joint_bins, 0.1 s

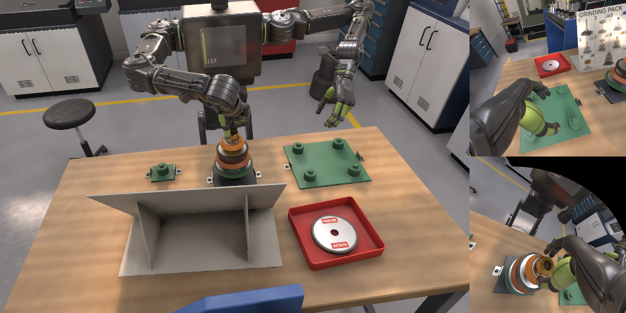R joints 92 9 -85 59 126 -108 -106, 455 -18 191, -1 2 -100, -96 28 2, 51, tips 15 14 124, 24 80 126, 6 80 125, -10 41 66, -21 39 59. L joints 69 100 -76 133 80 -38 53, 379 300 156, 5 -47 -88, -100 -10 0, 62, tips 15 -8 124, 24 -85 125, 6 -85 126, -10 -40 66, -21 -40 59. Torso joints 465. Base. Camera 1176 -69 723, -75 6 -66, 12 99 -4

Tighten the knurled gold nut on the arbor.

139 120 107 123 136 123 95 91 128 131 128 128 126 128 128 126 128 128 128 128 128 128 128 129 128 129 128 129 127 128 164 128 128 128 128 128 128 128 128 128 128 128 128 128 128 128 126 128 128 128
